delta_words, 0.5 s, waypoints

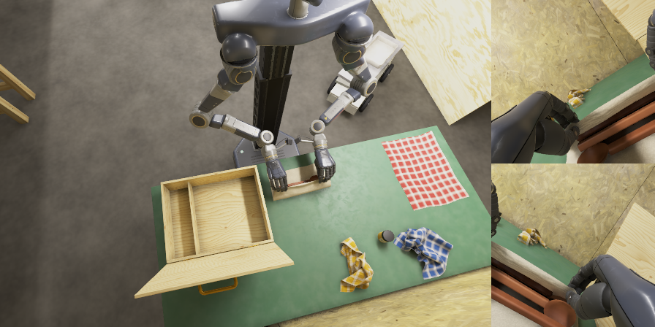R 169 1155 367, 24 78 -58, 18 -62 -76, 0, tips 16 47 121, 19 60 126, 5 55 124, -13 53 121, -27 54 109. L 342 1158 409, 4 78 -63, -18 62 76, 0, tips 16 -49 120, 22 -60 126, 4 -56 124, -13 -53 121, -28 -54 109. Base. Camera 2060, 0 92 39, 100 0 0

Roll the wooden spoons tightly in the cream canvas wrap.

R left 3 down 4 away 4 tipnear 1t503524487i501479491m500494497r500500500l500500500 L down 3 away 6 tipnear 1t503479487i498520491m501508496r500500500l500500500 B500500500
